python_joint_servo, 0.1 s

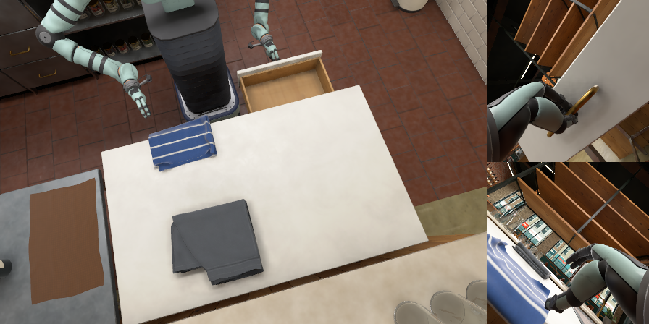R joints 24 67 -65 116 -46 -65 140, 468 -250 934, 80 13 -58, 57 9 81, 66, tips 13 0 104, 18 79 105, 3 79 105. L joints -22 40 -32 87 -96 -62 168, 293 375 749, 78 13 -61, -60 -10 -79, 0, tips 12 -35 103, 17 -40 103, 5 -43 103. Torso joints 306. Base. Camera 1081 6 1943, -28 5 -96, 30 95 -4
right.servo_j([0.413, 1.169, -1.133, 2.031, -0.799, -1.142, 2.452])
right.gripper.move(0.066)
right.move_thumb(0.013, 0.000, 0.104)
right.move_index(0.018, 0.079, 0.105)
right.move_middle(0.003, 0.079, 0.105)
left.servo_j([-0.391, 0.697, -0.559, 1.524, -1.674, -1.089, 2.933])
left.gripper.move(0.000)
left.move_thumb(0.012, -0.035, 0.103)
left.move_index(0.017, -0.040, 0.103)
left.move_middle(0.005, -0.043, 0.103)
torso.move(0.306)
base.move(0.000, 0.000, 0.000)

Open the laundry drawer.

right.servo_j([0.411, 1.170, -1.133, 2.031, -0.801, -1.143, 2.454])
right.move_thumb(0.013, -0.001, 0.105)
right.move_index(0.017, 0.079, 0.105)
left.servo_j([-0.411, 0.703, -0.558, 1.539, -1.676, -1.100, 2.935])
left.move_thumb(0.017, -0.061, 0.088)
left.move_index(0.016, -0.024, 0.094)
left.move_middle(0.004, -0.038, 0.099)
